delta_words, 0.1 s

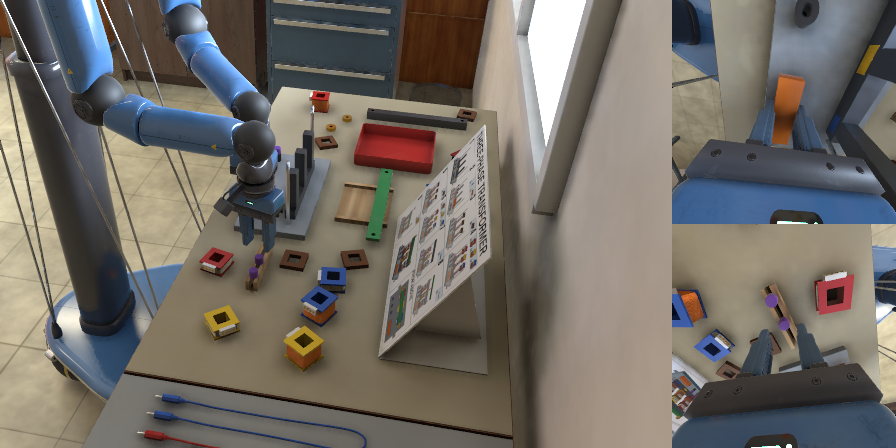R -121 809 999, 0 100 0, -91 0 42, 36. L -149 853 1203, 0 100 0, 98 0 -17, 28. Base. Camera 1672, 2 61 79, 100 -4 0

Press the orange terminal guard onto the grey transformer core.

R right 0 L down 7 close 28 B500500500
